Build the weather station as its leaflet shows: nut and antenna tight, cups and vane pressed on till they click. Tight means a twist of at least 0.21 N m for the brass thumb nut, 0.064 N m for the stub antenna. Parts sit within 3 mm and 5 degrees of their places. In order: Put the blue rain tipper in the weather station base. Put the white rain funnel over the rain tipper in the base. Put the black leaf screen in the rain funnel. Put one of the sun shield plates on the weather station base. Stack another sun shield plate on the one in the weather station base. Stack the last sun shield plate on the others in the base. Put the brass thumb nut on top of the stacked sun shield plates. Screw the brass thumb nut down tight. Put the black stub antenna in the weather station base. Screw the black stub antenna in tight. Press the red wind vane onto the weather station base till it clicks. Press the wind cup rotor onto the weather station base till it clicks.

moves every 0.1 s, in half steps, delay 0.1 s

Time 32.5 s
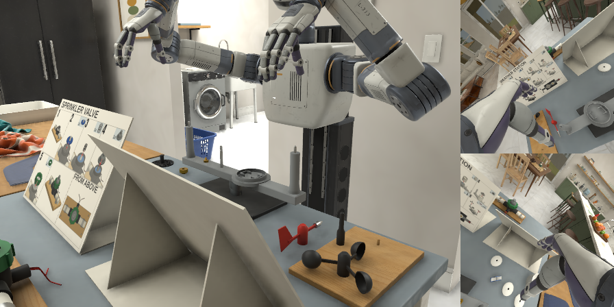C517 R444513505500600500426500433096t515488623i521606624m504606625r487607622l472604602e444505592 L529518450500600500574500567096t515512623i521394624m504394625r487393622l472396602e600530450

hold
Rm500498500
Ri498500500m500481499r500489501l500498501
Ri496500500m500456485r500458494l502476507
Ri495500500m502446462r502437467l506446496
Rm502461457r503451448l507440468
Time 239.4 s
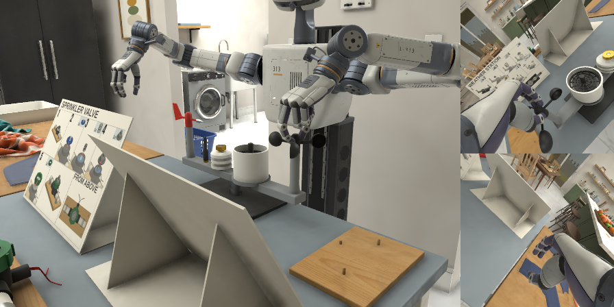C517 R413542571500600500439500421037t515521624i524573625m507573625r490540566l478539559e452517666 L536553450495600503589504545014t515468624i524441625m506438626r490457556l478459551e642520463

L500498500
Lt500485496i499505499
Lt500488497i499504499m500508496
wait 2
L500498500t500494498i500502499m500504498
L500496500t500499500i501500500m500500501
L500490500t500502500i500498500m500498500
L500482500t500504500i500496500m500496500
L500468500t500510500i499488500m500490499r500501502l500501501
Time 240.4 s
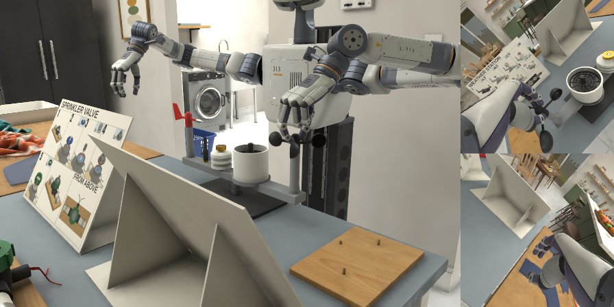C517 R413542571500600500439500421037t515521624i524573625m507573625r490540566l478539559e452517666 L536552450495600503589504545018t515471624i524439625m506436626r490457556l478459551e642520463

L500454500i500489500r500503503l500502505
L506436492t500506500r500502506
L516424482r500501504
L534422464l501500502
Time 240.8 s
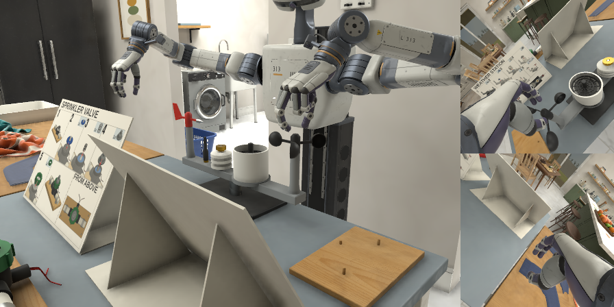C517 R413542571500600500439500421037t515521624i524573625m507573625r490540566l478539559e452517666 L537542449495600502589504545037t515479624i524428625m506427625r490460561l478461555e641517463

L548426448r500500502
L558434436l500500502
L560442432r500500502l500500502
L556458438r500500502
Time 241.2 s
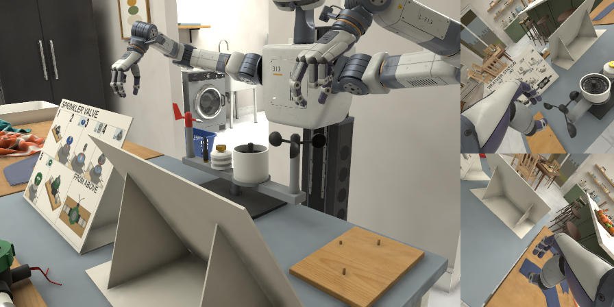C517 R413542571500600500439500421037t515521624i524573625m507573625r490540566l478539559e452517666 L546528440494600503589504545038t515480624i524427625m506427625r490460563l478461557e643517464

L548476448r500500502l500500502
L532498464r500500502
L518512478
L506514492l501500500
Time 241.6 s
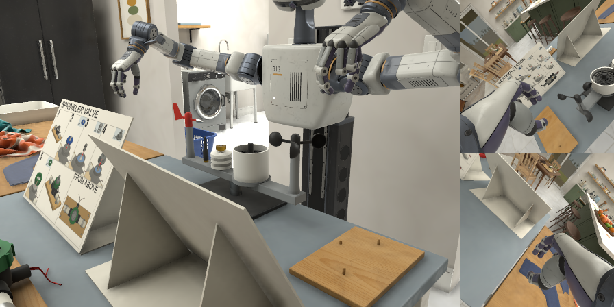C517 R413542571500600500439500421037t515521624i524573625m507573625r490540566l478539559e452517666 L554524431494600503589504545038t515480624i524427625m506427625r490460566l478461560e644519465

hold
hold
L500500500
hold
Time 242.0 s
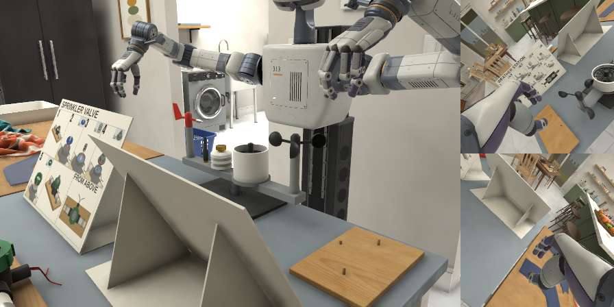C517 R413542571500600500439500421037t515521624i524573625m507573625r490540566l478539559e452517666 L554526430495600503589504545038t515480624i524427625m506427625r490460566l479461559e645519465

hold
hold
hold
hold
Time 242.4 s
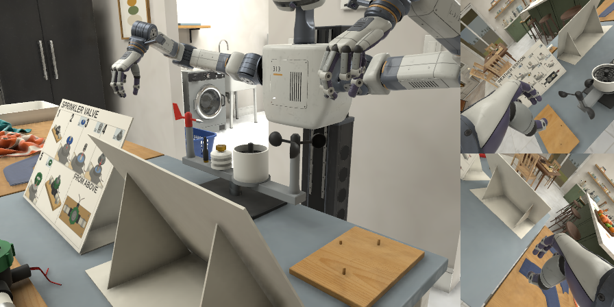C517 R413542571500600500439500421037t515521624i524573625m507573625r490540566l478539559e452517666 L554526430495600503589504545038t515480624i524427625m506427625r490460566l479461559e645519465

hold
hold
hold
hold
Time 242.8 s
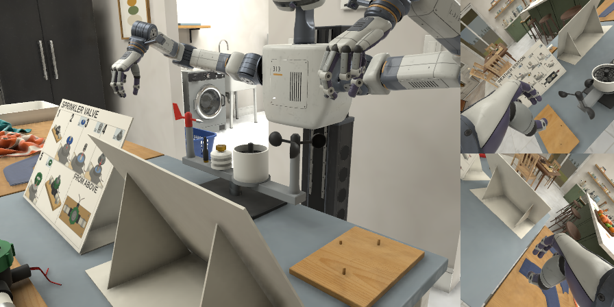C517 R413542571500600500439500421037t515521624i524573625m507573625r490540566l478539559e452517666 L554526430495600503589504545038t515480624i524427625m506427625r490460566l479461559e645519465

done
